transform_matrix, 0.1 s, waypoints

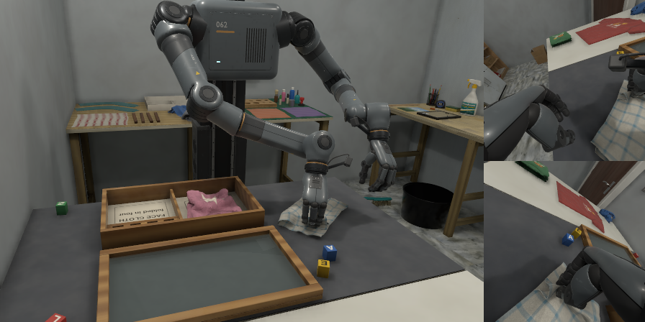R 506 114 26, -8 4 -100, 85 -51 -9, 0, tips 16 33 123, 23 46 123, 6 46 124, -13 48 121. L 447 321 96, -11 -31 -94, -97 -18 17, 26, tips 17 -25 123, 25 -68 124, 6 -68 125, -15 -69 121. Base. Camera 1278 -391 541, -88 31 -36, 32 95 4
right matrix: 0.516 0.853 -0.081 0.506 0.857 -0.514 0.044 0.114 -0.004 -0.092 -0.996 0.026; gripper: 0.000; thumb: 0.016 0.033 0.123; index: 0.023 0.046 0.123; middle: 0.006 0.046 0.124; ring: -0.013 0.048 0.121
left matrix: 0.220 -0.969 -0.110 0.447 -0.934 -0.176 -0.311 0.321 0.282 0.171 -0.944 0.096; gripper: 0.026; thumb: 0.017 -0.025 0.123; index: 0.025 -0.068 0.124; middle: 0.006 -0.068 0.125; ring: -0.015 -0.069 0.121
base: 0.000 0.000 0.000

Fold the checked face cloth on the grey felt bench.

right matrix: 0.522 0.850 -0.077 0.508 0.853 -0.520 0.039 0.112 -0.007 -0.086 -0.996 0.025; gripper: 0.001; thumb: 0.018 0.038 0.121; index: 0.024 0.054 0.124; middle: 0.006 0.056 0.124; ring: -0.014 0.060 0.122
left matrix: 0.220 -0.969 -0.111 0.447 -0.934 -0.177 -0.311 0.320 0.282 0.172 -0.944 0.096; middle: 0.006 -0.069 0.125
